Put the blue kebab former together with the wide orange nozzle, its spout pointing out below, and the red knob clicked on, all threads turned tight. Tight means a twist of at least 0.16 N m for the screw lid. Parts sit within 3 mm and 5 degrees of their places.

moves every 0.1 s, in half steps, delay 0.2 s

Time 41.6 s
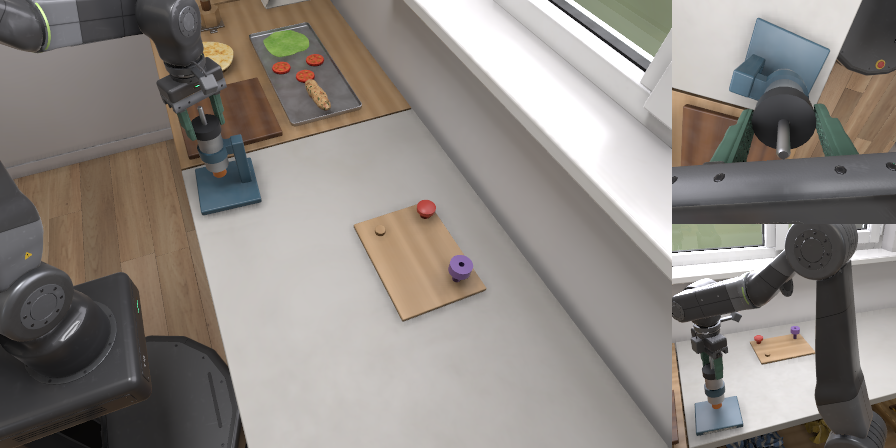C552 R432652429500600500421500439057e384550363

R499504498500570500500
R499504498500540500500
hold
R499504498500504500500
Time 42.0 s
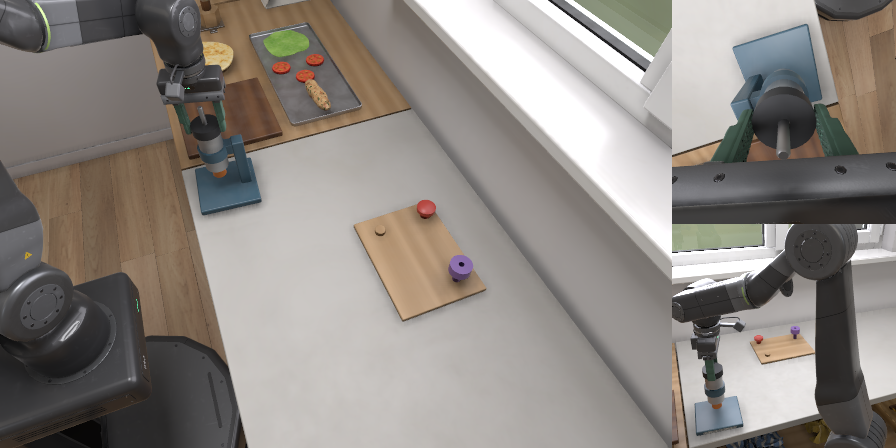C552 R432652429500600500400500494057e384550363

hold
hold
R499504498500500500510
R499504498500500500509
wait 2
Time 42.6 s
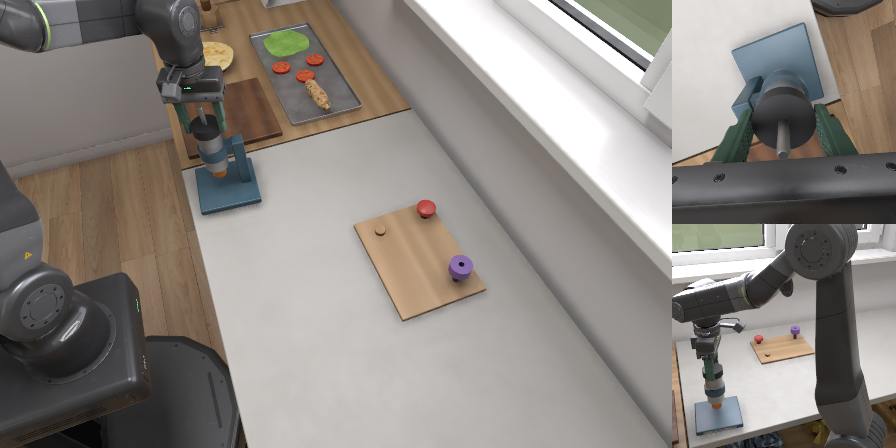C552 R432652429500600500400500497057e384550363

hold
hold
R500498497500492500500
R499498498500454500500
